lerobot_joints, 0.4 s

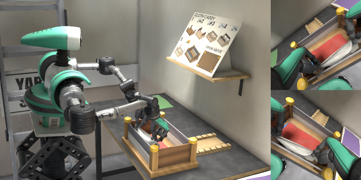R joints 90 100 -85 123 -93 65 -155, 390 -372 941, -25 11 -96, 97 3 -25, 0, tips 12 54 117, 22 41 122, 5 62 122, -10 43 56, -22 42 51. L joints 99 -6 -93 90 67 -84 99, 387 -207 937, -23 -11 -97, -97 3 23, 0, tips 11 -40 125, 24 -47 125, 6 -56 124, -10 -44 55, -22 -42 50. Torso joints 241. Base. Camera -215 -1569 1660, 37 87 -34, 92 -38 2
{"right_j1.pos": 90.3, "right_j2.pos": 100.3, "right_j3.pos": -84.7, "right_j4.pos": 123.4, "right_j5.pos": -93.0, "right_j6.pos": 64.5, "right_j7.pos": -154.9, "right_grip.pos": 0, "right_thumb_x.pos": 11.9, "right_thumb_y.pos": 54.3, "right_thumb_z.pos": 117.1, "right_index_x.pos": 21.8, "right_index_y.pos": 40.9, "right_index_z.pos": 122.1, "right_middle_x.pos": 5.3, "right_middle_y.pos": 61.6, "right_middle_z.pos": 122.1, "right_ring_x.pos": -9.8, "right_ring_y.pos": 42.6, "right_ring_z.pos": 55.7, "right_little_x.pos": -21.9, "right_little_y.pos": 41.6, "right_little_z.pos": 51.0, "left_j1.pos": 98.6, "left_j2.pos": -6.1, "left_j3.pos": -92.8, "left_j4.pos": 89.7, "left_j5.pos": 67.0, "left_j6.pos": -83.7, "left_j7.pos": 98.9, "left_grip.pos": 0, "left_thumb_x.pos": 11.0, "left_thumb_y.pos": -40.2, "left_thumb_z.pos": 124.7, "left_index_x.pos": 24.2, "left_index_y.pos": -46.6, "left_index_z.pos": 124.5, "left_middle_x.pos": 6.2, "left_middle_y.pos": -56.0, "left_middle_z.pos": 124.1, "left_ring_x.pos": -10.2, "left_ring_y.pos": -43.5, "left_ring_z.pos": 55.4, "left_little_x.pos": -22.1, "left_little_y.pos": -42.1, "left_little_z.pos": 50.5, "t1.pos": 241.1, "forward.pos": 0.0, "left.pos": 0.0, "turn_left.pos": 0.0}

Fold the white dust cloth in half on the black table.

{"right_j1.pos": 88.9, "right_j2.pos": 97.4, "right_j3.pos": -86.0, "right_j4.pos": 120.7, "right_j5.pos": -96.0, "right_j6.pos": 60.3, "right_j7.pos": -153.7, "right_grip.pos": 0, "right_thumb_x.pos": 19.2, "right_thumb_y.pos": 71.1, "right_thumb_z.pos": 106.0, "right_index_x.pos": 16.9, "right_index_y.pos": 29.2, "right_index_z.pos": 115.4, "right_middle_x.pos": 5.2, "right_middle_y.pos": 52.8, "right_middle_z.pos": 118.1, "right_ring_x.pos": -10.7, "right_ring_y.pos": 42.4, "right_ring_z.pos": 55.9, "right_little_x.pos": -21.6, "right_little_y.pos": 41.6, "right_little_z.pos": 51.1, "left_j1.pos": 97.6, "left_j2.pos": -6.1, "left_j3.pos": -94.3, "left_j4.pos": 87.1, "left_j5.pos": 64.0, "left_j6.pos": -81.4, "left_j7.pos": 97.2, "left_grip.pos": 0, "left_thumb_x.pos": 17.5, "left_thumb_y.pos": -67.2, "left_thumb_z.pos": 112.7, "left_index_x.pos": 19.6, "left_index_y.pos": -36.0, "left_index_z.pos": 119.8, "left_middle_x.pos": 5.5, "left_middle_y.pos": -46.5, "left_middle_z.pos": 119.7, "left_ring_x.pos": -10.2, "left_ring_y.pos": -43.2, "left_ring_z.pos": 55.4, "left_little_x.pos": -21.5, "left_little_y.pos": -41.8, "left_little_z.pos": 50.6, "t1.pos": 242.2, "forward.pos": -0.1, "left.pos": -0.2, "turn_left.pos": 0.0}
